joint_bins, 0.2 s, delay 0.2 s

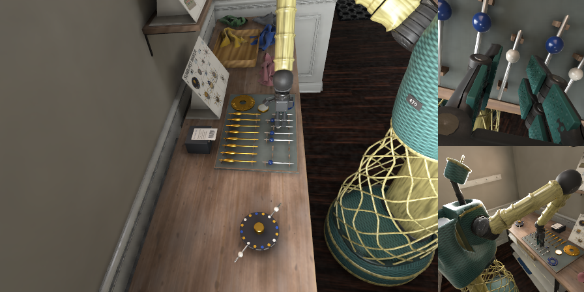R joints 132 45 8 131 -99 -35 90, 500 -347 65, 0 0 -100, -36 -93 0, 32. Torso joints 720. Camera 869 554 966, -4 -68 -73, -97 20 -13

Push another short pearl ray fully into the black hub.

121 128 129 126 121 130 133 72 128
